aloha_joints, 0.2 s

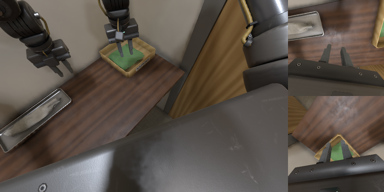R joints 115 9 -114 95 -70 25 -4, 520 -91 212, -4 -2 -100, 3 100 -3, 30. L joints 117 20 -120 105 -64 20 0, 518 165 195, 0 0 -100, 12 -99 0, 30. Torso joints 725. Base. Camera 110 -24 601, 43 -15 -89, -34 -94 0
[2.042, 0.346, -2.098, 1.824, -1.113, 0.343, -0.008, 0.27, 2.006, 0.151, -1.987, 1.650, -1.224, 0.443, -0.071, 0.27, 0.725, 0.000, 0.000, 0.000]

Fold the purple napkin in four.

[2.042, 0.352, -2.099, 1.827, -1.112, 0.341, -0.010, 0.27, 2.008, 0.146, -1.985, 1.647, -1.226, 0.446, -0.070, 0.27, 0.725, 0.000, 0.000, 0.056]
